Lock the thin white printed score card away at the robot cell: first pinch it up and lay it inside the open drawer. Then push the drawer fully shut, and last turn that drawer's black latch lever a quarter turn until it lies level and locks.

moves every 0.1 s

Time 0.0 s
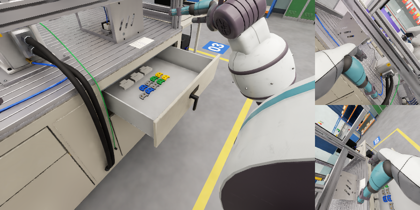C544 R526542408427523565569526568119t521486652i530630654m506630655e611612324 L403554303497520598599491505119t521513652i530370654m506370654e422636187

hold
R500500502499499500500t500503501i500497501m500496500
R500501506497498500500t500507501i500493501m500493500
R500503513493496500500t500510501i500490501m500490500
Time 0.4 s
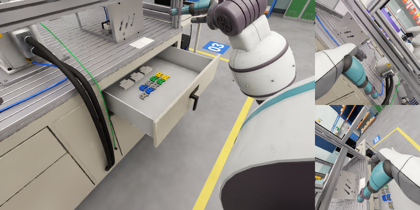C544 R526542409426526562567528568113t521491653i530624655m506625654e611612325 L403554303497520598599491505119t521513652i530370654m506370654e422636187

R500505520490493499500t500504501i500498500m500498500
R500506526487490499500t500512502i500493501m500495500
R500506529485489500500t500502500i500499500m500498500
R500506530484489500500t500505501i500497501
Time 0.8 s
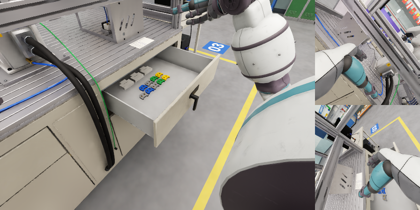C544 R525545418419535547558540570098t521500655i530618656m506620654e610606332 L403554303497520598599491505119t521513652i530370654m506370654e422636187

R499508530483490499500t500512501i500492501m500495500
R498511530482492499500t500498499i500500499m500499500e503472522
R495515529482494500500t500502500i500499500m500498500
R492520526481498500500t500490498i500506498m500502500
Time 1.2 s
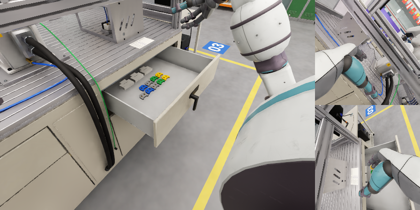C544 R523551432414545524549561563095t521502654i530617655m506618654e610595342 L403554303497520598599491505119t521513652i530370654m506370654e422636187

R489524523481502500500t500495499i500503499
R487527518482505500500i500502499
R485529513483508500500
R484530509484511500500
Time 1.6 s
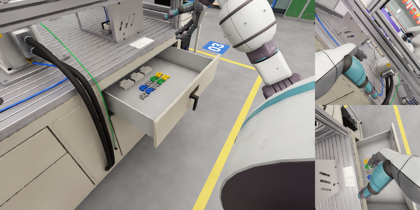C544 R517564438415550518553575540101t521497653i530619654m506619654e608587349 L403554303497520598599491505119t521513652i530370654m506370654e422636187

R483530507486513499500
R482531505486514499500
R482530505486514499500
R481529507486513499500
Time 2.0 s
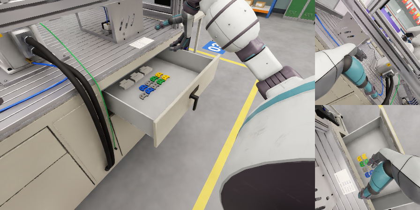C544 R509577441420555523559580511101t521497653i530619654m506619654e604583353 L403554303497520598599491505119t521513652i530370654m506370654e422636187

R479528510486513500500e485487515
R475525513487513500500e481486517
R473521517488511499500e479479520
R476515516490509499500e481479518
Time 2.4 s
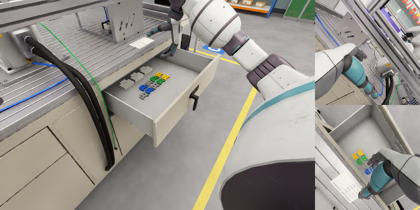C544 R499588447425561526559579485101t521497653i530619654m506619654e596576361 L403554303497520598599491505119t521513652i530370654m506370654e422636187

R484509513494506500500e483490512
R491505507497503501500e487500506
hold
R499500500
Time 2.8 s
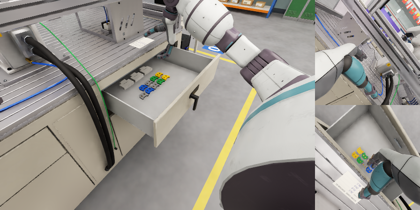C544 R495589450426561526558579479101t521497653i530619654m506619654e591574364 L403553303497520598599491505119t521513652i530370654m506370654e422636187

hold
hold
R497504504
R495508508
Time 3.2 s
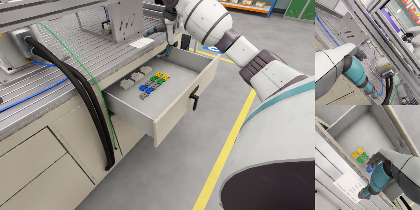C544 R494590451425561526558579479101t521497653i530619654m506619654e590574364 L403553303497520598599491505119t521513652i530370654m506370654e422636187

R491513514
R489517518500501500500
R490518515
R494517509
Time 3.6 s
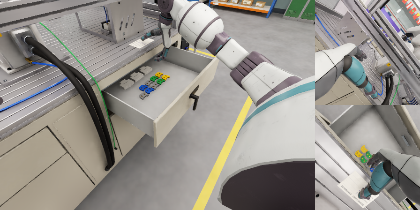C544 R491597457426561526558579479101t521497653i530619654m506619654e583577366 L403553303497520598599491505119t521513652i530370654m506370654e422636187

R499514503
R500512500
R502507498
R505505495
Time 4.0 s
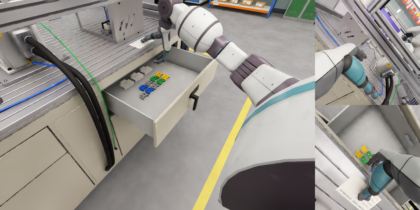C544 R491601457425561527557579479106t522493652i530619654m506619654e583579365 L403553303497520598599491505119t521513652i530370654m506370654e422636188

R509503493500500499500t500505501
R513502491
R514501490t500508501
R514501490t499509501
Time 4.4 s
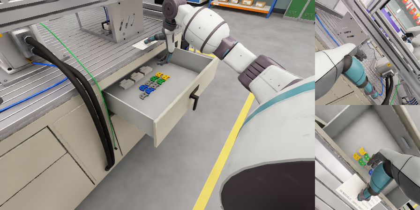C544 R496601454426561527557579479106t522493652i530619654m506619654e590578363 L403553303497520598599491505119t521513652i530370654m506370654e422636187

R511502492t499510501
R507501494
R503494498t499510502
R500487501t499510502e499490504
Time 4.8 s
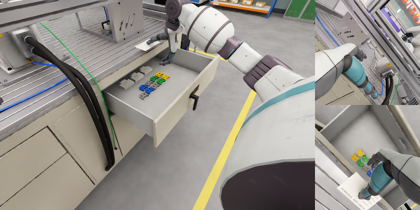C544 R498599452426561527557579479100t521499653i530619654m506619654e594578361 L403553303497520598599491505119t521513652i530370654m506370654e422636187

R499489502t499508501
R500495500t500501500
R500500499t500495499
Rt501494499
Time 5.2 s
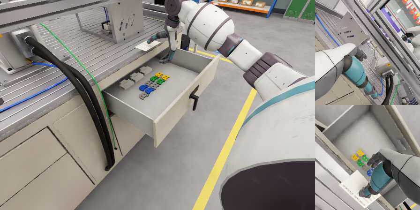C544 R498597452426562527558579479098t521501654i530619654m506619654e593576362 L403554303497520598599491505119t521513652i530370654m506370654e422636187

Rt501499499i500497500m500498500
R500498500t500504500i500494500m500495500
R499497500t500506500i500494500
R499497500500500501500t500506500i500494500m500495500
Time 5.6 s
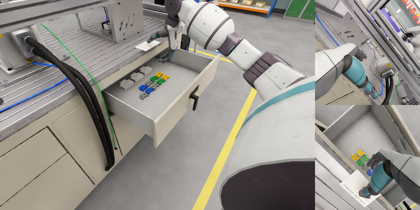C544 R498597452426561527558579479090t521504653i530613654m506615654e593575362 L403554303497520598599491505119t521513652i530370654m506370654e422636187

R499498499t500505500i500494500m500495500
R499498499501500502500t500505500i500494500m500495500
R499497500501500502500t500505500i500494500m500495500
R499497500501500503500t500505500i500494500m500495500
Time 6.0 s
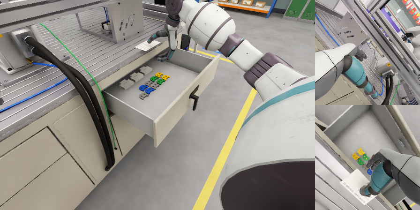C544 R497595452424559527556581480077t521510653i530606654m506609654e594576362 L403554303497520598599491505119t521513652i530370654m506370654e422637187

R499497500501500503500t500504500i500494500m500495500
R500499499501500503500t500504500i500494500m500495500
R500498500501500503500t500504500i500495500m500495500
R500498500501500504500t500504500i500495500m500495500
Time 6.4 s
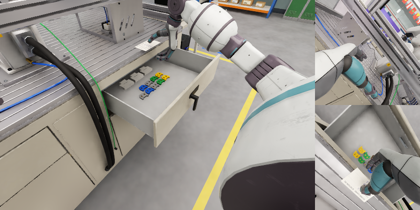C544 R497594452422556528552583481067t521514653i530599654m506603655e595577361 L403554303497520598599491505119t521513652i530370654m506370654e422637187

R499498500501500504500t500504500i500495500m500495500
R499498499502500504500t500504500i500495500m500495500
R500498499502500504500t500504500i500495500m500495500
R500498499501500504500t500504500i500495500m500495500
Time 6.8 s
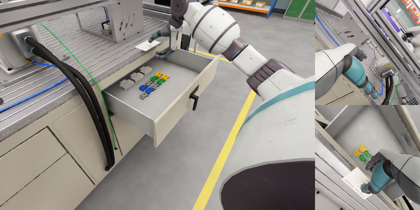C544 R497593451418549530546587483055t522519653i530593654m506596655e597580359 L403554303497520598599491505119t521513652i530370654m506370654e422637187

R499498500501500504500t500504500i500496500m500495500
R499499500502500504500t500504500i500496500m500495500
R499499500502500504500t500504500i500496500m500495500
R500499499501500504500t500504500i500496500m500495500
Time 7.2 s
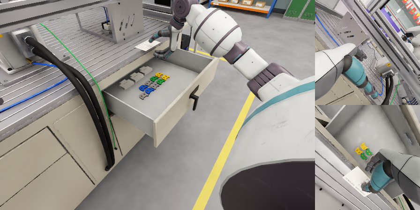C544 R496592451416544531541590485045t522523653i530587654m506590655e597583357 L403554303497520598599491505119t521513652i530370654m506370654e422637187

R499499499501500504500t500504500i500496500m500495500
R499499499501500504500t500504500i500496500m500495500
R499499500501500504500t500504500i500496500m500495500
R499500500502500504500t500504500i500496500m500495500
